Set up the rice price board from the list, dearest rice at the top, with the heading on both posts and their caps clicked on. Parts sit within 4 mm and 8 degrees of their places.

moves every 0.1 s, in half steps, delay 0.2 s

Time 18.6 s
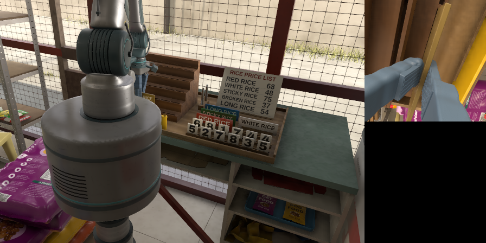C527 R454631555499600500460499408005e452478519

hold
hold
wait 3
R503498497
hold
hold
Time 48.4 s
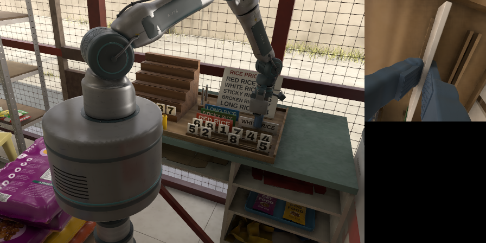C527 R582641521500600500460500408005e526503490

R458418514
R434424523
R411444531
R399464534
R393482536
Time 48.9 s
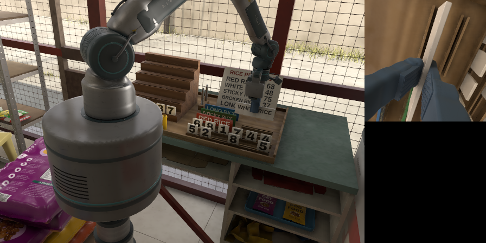C527 R573623524501600500460501408005e514487490

R394490538
R394494538
R392492537
R392492537
R392492537499498503500
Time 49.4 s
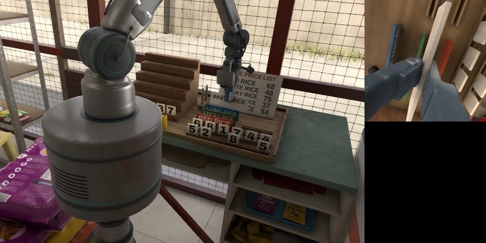C527 R545619534501600500460500408005e499478496

R392494537
R392494538501500502500
R392494538
R392492538
R394492537
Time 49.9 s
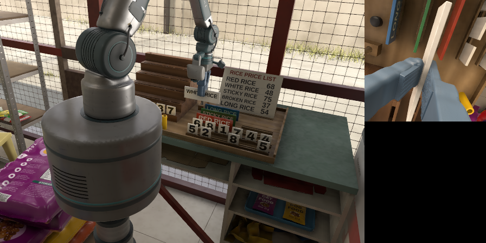C527 R517618544500600499461499408005e484474502

R394492537
R392494538
R392494538
R394494537
R394494537
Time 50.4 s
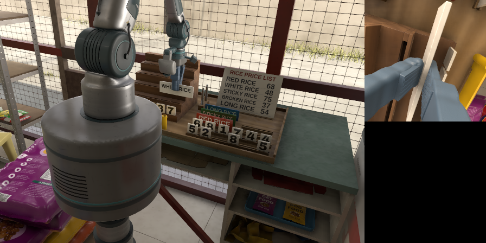C527 R490617554500600500461500408005e469471507

R396498537
R403504533
R426518526
R450530520
R476532510
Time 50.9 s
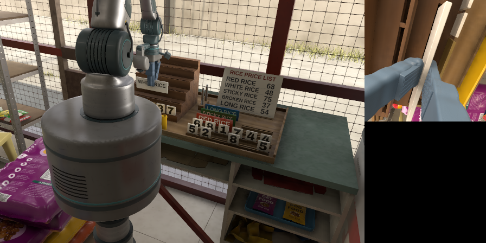C527 R463617563500600500461500408005e455473512

R493524503
R501512497501500502500
hold
hold
hold
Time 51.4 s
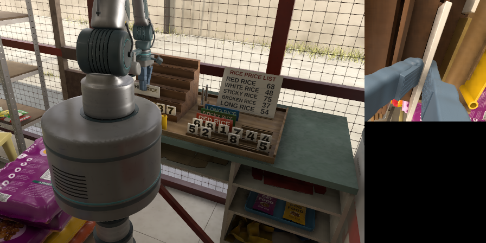C527 R459624565499600500461499408005e454477517

hold
hold
R504498498
hold
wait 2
R498498496
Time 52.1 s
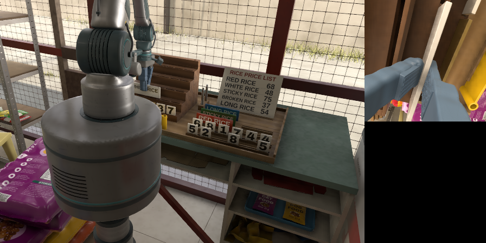C527 R459624565499600500461499408005e455477517

R498502496
R499506498
R501508497
R501508497
R501506497
R501506497
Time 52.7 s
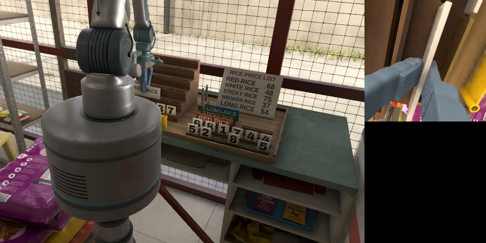C527 R459626565499600500461499408005e455478518

R501506497
R501508497
R501506497
R501504497
hold
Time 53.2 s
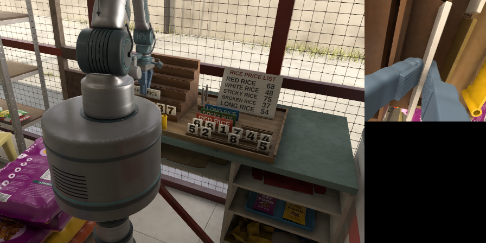C527 R459629565499600500461499408005e455479520

hold
R501498497500500500500
hold
R501500497500500500510
R501500497500500500508
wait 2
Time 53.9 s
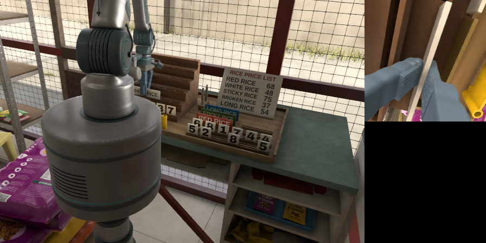C527 R459629565499600499461499408010e455480520

R499490498
R498478496
R501458493
R507438491
R528438479500500500506
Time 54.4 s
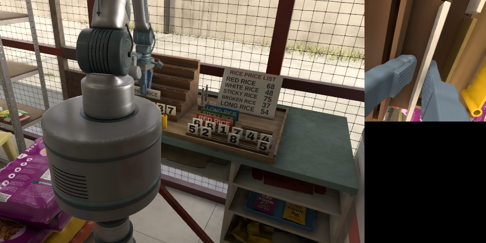C527 R459626564499600499461499408014e454477518

R561460460
R585484445
R594498440
R594502440
R593506438
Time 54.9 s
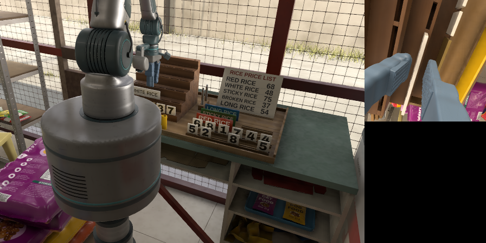C527 R472616556499600500461499408020e463470507

R593506438
R592506440
R592506440
R593508438
R593508438
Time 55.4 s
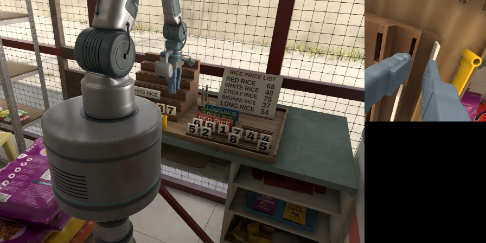C527 R496618541499600500461499408020e477470500

R592506440
R592506440
R594506440
R594506440
R592506440
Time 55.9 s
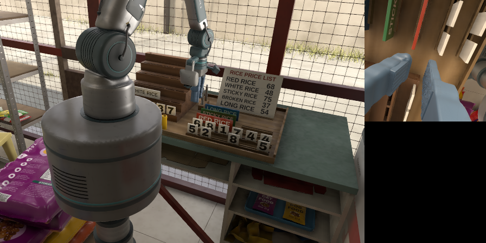C527 R521620525498600500461499408020e492472492

R592506440
R592506440
R592506440
R590506441
R589508444
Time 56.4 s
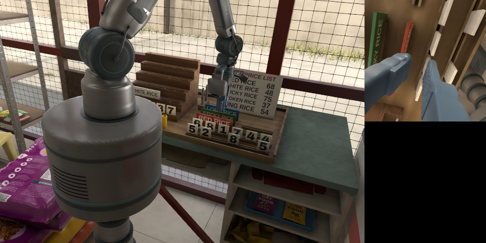C527 R545622510498600500461499408020e505477483

R585512445
R573518453
R554530463
R532532478
R511528491500500496500
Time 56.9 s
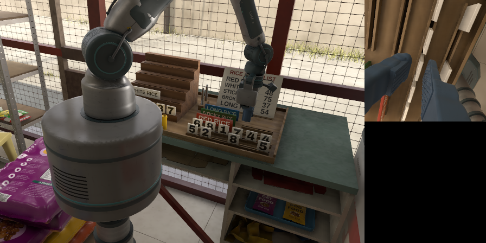C527 R567626497499600500461499408020e518485476

R502516499
R497506499
hold
R497498499
hold
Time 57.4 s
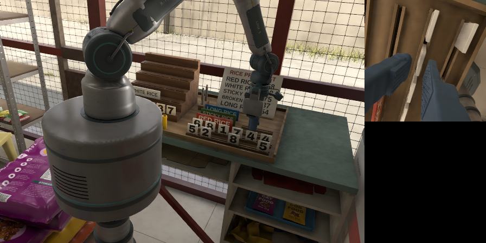C527 R570632495500600500461500408020e520488476

hold
hold
R496496500
hold
R496498500
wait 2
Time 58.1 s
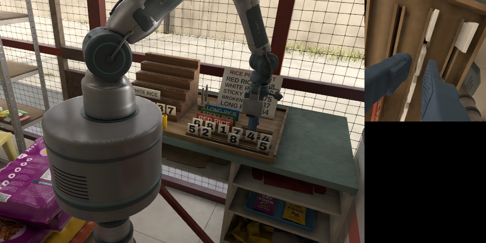C527 R570632495500600500461500408020e520487476

R497508499
R498520501501500502500
R499534503
R502540504
R499536503
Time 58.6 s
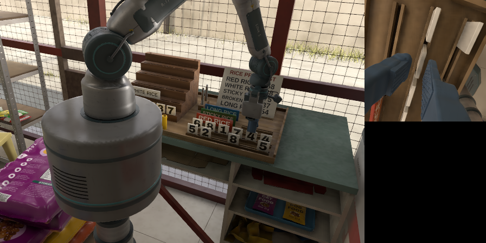C527 R570636495499600500461500408020e523491477

R498524501
R498508501
hold
hold
R497498499500500500480
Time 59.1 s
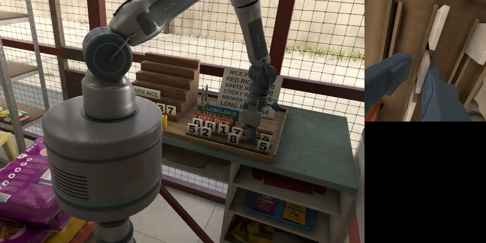C527 R570642496499600500461500408020e525495479

hold
hold
hold
hold
hold
R497490499
